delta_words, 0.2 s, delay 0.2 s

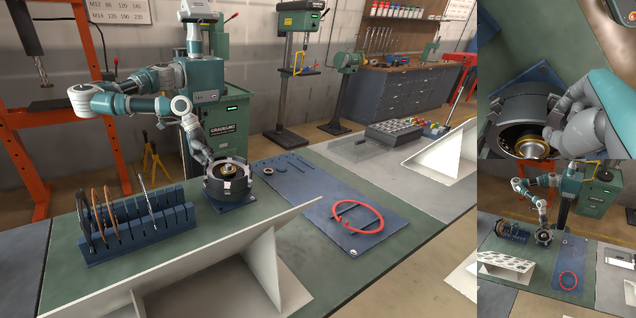R -92 417 713, 70 39 -60, -22 91 34, 3, tips 16 34 124, 16 60 125, 6 44 73, -10 39 64, -21 39 59. Base. Camera 524, 1 49 87, 100 -2 0

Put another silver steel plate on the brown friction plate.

R left 20 down 1 away 12 tipaway 0 open 2t500499500i498505501m500499502r500501502l500500501
